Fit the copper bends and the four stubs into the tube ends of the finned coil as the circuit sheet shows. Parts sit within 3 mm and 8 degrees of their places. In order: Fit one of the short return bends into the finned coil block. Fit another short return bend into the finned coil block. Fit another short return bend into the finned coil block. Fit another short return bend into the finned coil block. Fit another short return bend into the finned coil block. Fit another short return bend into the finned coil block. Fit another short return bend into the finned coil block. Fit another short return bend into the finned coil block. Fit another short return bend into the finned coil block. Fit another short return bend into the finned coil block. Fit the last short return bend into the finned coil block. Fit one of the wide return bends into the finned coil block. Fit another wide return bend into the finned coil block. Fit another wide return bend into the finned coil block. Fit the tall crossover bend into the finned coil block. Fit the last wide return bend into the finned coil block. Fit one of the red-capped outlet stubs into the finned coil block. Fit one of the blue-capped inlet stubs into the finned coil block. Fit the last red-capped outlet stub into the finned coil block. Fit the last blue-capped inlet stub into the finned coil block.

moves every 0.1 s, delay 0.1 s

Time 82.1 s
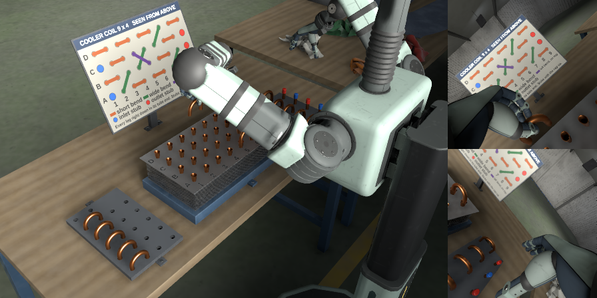C539 R569679609500600500424500565080t513490603i518589604m503590605r489590602e577595543 L480686545501597523574515434007t511485606i518466596m504465593r492473557e487612457

L516517512
L507515503
L501509498
hold
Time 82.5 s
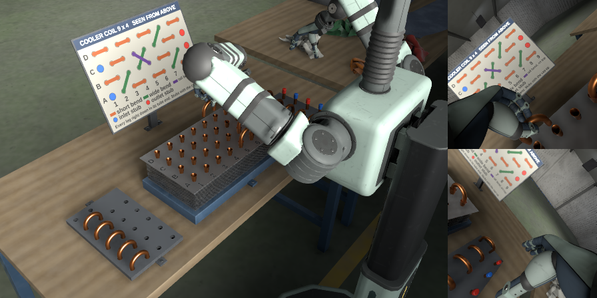C539 R569679609500600500424500565080t513490603i518589604m503590605r489590602e577595543 L488693552501597524574515435007t511485606i518466596m504465593r492473557e490616467

L500499498
hold
hold
hold
hold
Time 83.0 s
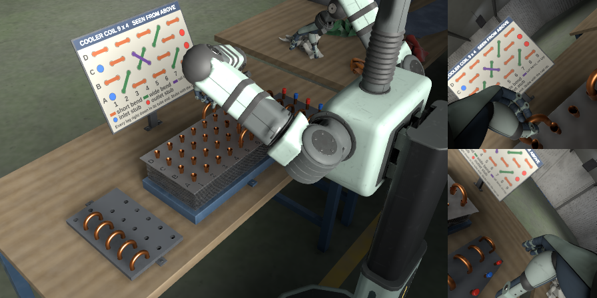C539 R569679609500600500424500565080t513490603i518589604m503590605r489590602e577595543 L488694552501597524574515434007t511485606i518466596m504465593r492473557e490616467

L499499498
hold
hold
hold
L501502499499500497500
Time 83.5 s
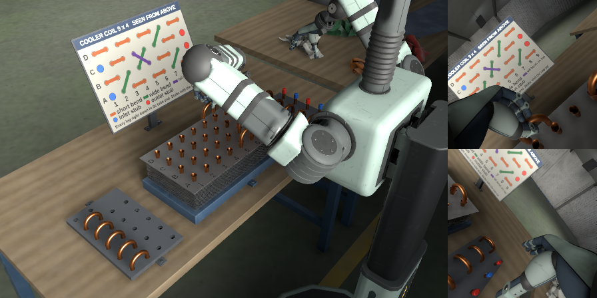C539 R569679609500600500424500565080t513490603i518589604m503590605r489590602e577595543 L488694552501597524574515434007t511485606i518466596m504465593r492473557e490616467

L500504499498501494500
L500505499498502492500
L499505499498502493500
L500505499499501495500
